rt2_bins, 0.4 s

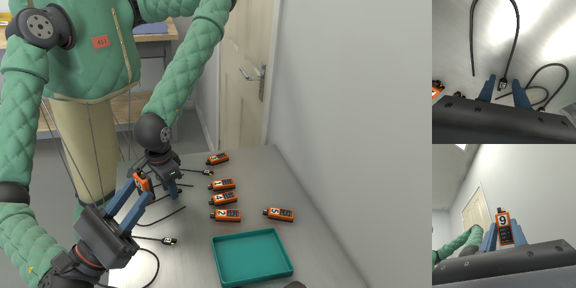R 831 -543 250, 23 71 66, 97 -16 -17, 29. L 691 -319 19, 6 15 -99, -94 35 0, 36. Camera 1176 -825 629, -46 70 -55, 83 55 0

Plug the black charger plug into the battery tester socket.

0 128 128 128 128 128 128 254 129 128 125 127 128 128 173
